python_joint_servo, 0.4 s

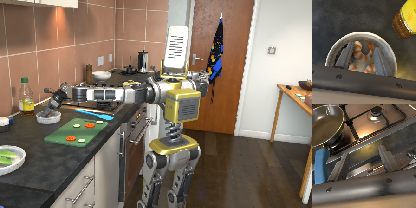R joints 93 49 -87 115 -124 50 47, 540 -87 151, 70 44 -56, 53 -85 0, 60. L joints 93 75 -100 78 -128 78 87, 464 637 39, 15 62 -77, 97 -23 0, 43. Torso joints 486. Base. Camera -1210 916 618, 80 -52 -29, -53 -85 6
right.servo_j([1.622, 0.856, -1.515, 2.010, -2.158, 0.869, 0.829])
right.gripper.move(0.060)
left.servo_j([1.616, 1.305, -1.745, 1.366, -2.232, 1.363, 1.518])
left.gripper.move(0.043)
torso.move(0.486)
base.move(0.000, 0.000, 0.000)

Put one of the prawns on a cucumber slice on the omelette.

left.servo_j([1.666, 1.311, -1.706, 1.372, -2.228, 1.433, 1.462])
left.gripper.move(0.042)
